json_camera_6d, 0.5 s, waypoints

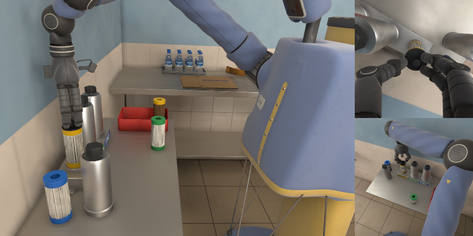R -309 -1 760, -4 92 39, 47 36 -80, 26, tips 0 -25 177, 15 24 178, -15 24 178. Base. Camera 511, 5 -92 -39
{"arm": {"position": [-0.309, -0.001, 0.760], "rotation": [0.881, -0.147, 0.449, 0.470, 0.362, -0.805], "gripper": 0.026, "thumb": [0.000, -0.025, 0.177], "index": [0.015, 0.024, 0.178], "middle": [-0.015, 0.024, 0.178]}, "base": [0.000, 0.000, 0.000]}

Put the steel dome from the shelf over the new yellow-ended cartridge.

{"arm": {"position": [-0.304, -0.019, 0.748], "rotation": [0.877, -0.151, 0.456, 0.478, 0.360, -0.801], "gripper": 0.026, "thumb": [0.000, -0.024, 0.177], "index": [0.015, 0.024, 0.178], "middle": [-0.015, 0.024, 0.178]}, "base": [0.000, 0.000, 0.000]}
